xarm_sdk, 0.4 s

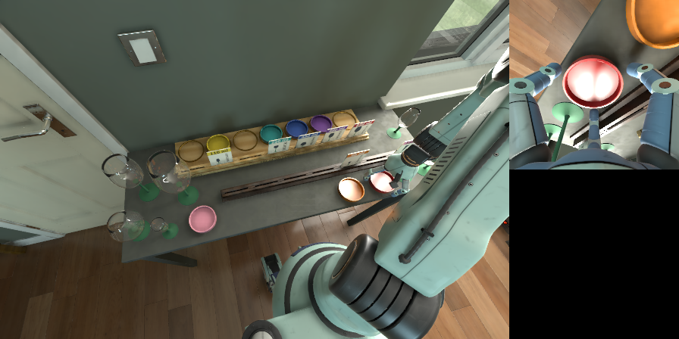R 234 -351 21, 0 0 -100, 99 17 0, 105, tips 0 -60 147, 52 30 147, -52 30 147. Base. Head -14 62. Camera 34 195 717, 45 -11 -88, -24 -97 0
arm.set_servo_cartesian([233.6, -350.7, 20.7, -179.8, -0.2, 99.6])
arm.set_gripper_position(629)
arm.move_thumb(0.0, -60.5, 146.6)
arm.move_index(52.5, 30.5, 146.6)
arm.move_middle(-52.5, 30.2, 146.7)
base.move(0.0, 0.0, 0.0)
head.move(-13.8, 62.2)

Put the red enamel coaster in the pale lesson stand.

arm.set_servo_cartesian([233.6, -350.7, 20.8, -179.8, -0.2, 99.6])
arm.set_gripper_position(439)
arm.move_thumb(0.0, -55.8, 146.8)
arm.move_index(43.7, 24.6, 146.6)
arm.move_middle(-42.9, 25.4, 146.8)
base.move(-0.1, 0.3, 0.0)
head.move(-13.6, 62.2)
